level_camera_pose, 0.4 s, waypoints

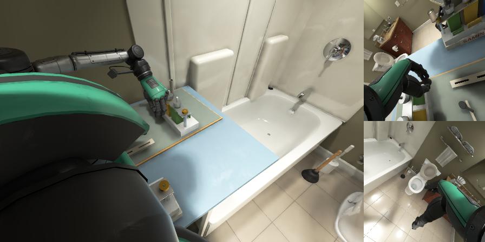R 583 42 -139, 0 100 0, 76 0 65, 96, tips 15 -12 123, 21 106 124, 4 106 125, -13 107 122, -28 104 102. L -113 381 461, 0 100 -1, -73 1 69, 15, tips 15 -32 124, 24 -62 126, 7 -62 125, -10 -42 56, -22 -42 51. Base. Head 50 42. Camera 554, -2 69 73, 100 3 0
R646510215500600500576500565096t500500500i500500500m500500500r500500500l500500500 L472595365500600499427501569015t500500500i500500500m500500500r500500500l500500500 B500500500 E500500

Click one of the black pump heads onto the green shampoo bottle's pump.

L487584381500600499429500571000t501484495i499509498m500508497l501501500 E499499
